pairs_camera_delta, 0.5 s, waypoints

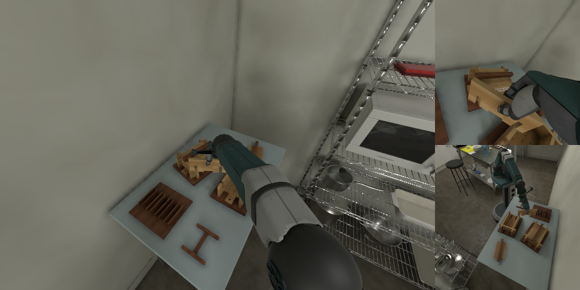R -41 73 733, -26 71 65, 5 -66 75, 7, tips 15 34 124, 21 56 126, 4 56 125. Base. Head 65 41. Camera 1609, 0 -75 -66

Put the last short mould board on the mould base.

position x=-1 y=+0 z=+0 rotation rx=+0.0 ry=+0.2 rz=-0.1 grip=-7 thumb thumb_x=+2 thumb_y=+18 thumb_z=-6 index index_x=-1 index_y=-13 index_z=-5 middle middle_x=+0 middle_y=-6 middle_z=-3 | base forward=-134 left=+18 turn_left=-15.3
